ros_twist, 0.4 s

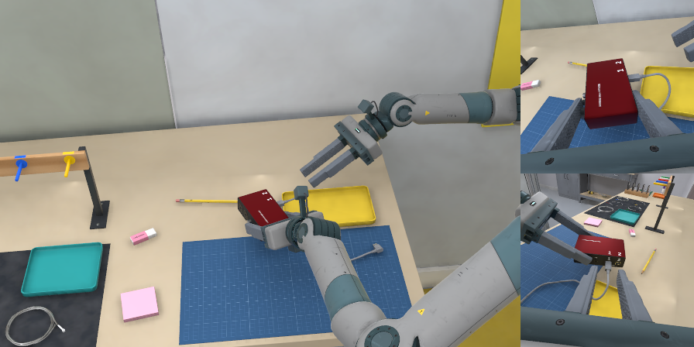R 675 319 121, 24 87 -43, 96 -27 -3, 34. L 658 467 76, 82 -16 -54, -24 -97 -8, 84. Camera -285 1189 1231, 61 -46 -65, -64 -77 -6

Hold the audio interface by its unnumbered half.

right_twist: {linear: {x: -0.007, y: -0.028, z: 0.041}, angular: {x: 0.00, y: 0.00, z: 0.00}}
right_gripper: {position: 0.034}
left_twist: {linear: {x: 0.095, y: 0.182, z: -0.041}, angular: {x: -0.15, y: 0.00, z: 0.51}}
left_gripper: {position: 0.074}
